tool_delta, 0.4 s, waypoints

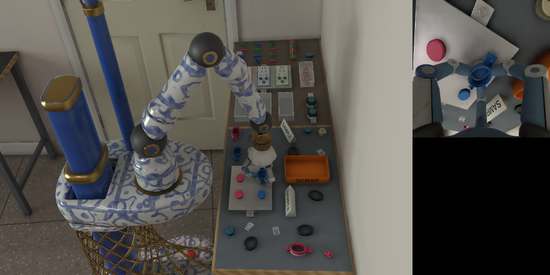R 64 1253 1169, -2 100 -1, 99 2 -11, 35, tips 0 -26 132, 22 13 132, -22 13 132. Base. Camera 2035, -7 67 74, 99 11 0

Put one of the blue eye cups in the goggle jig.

R500501509500500500485t500505498i494496497m506496496 B500500500
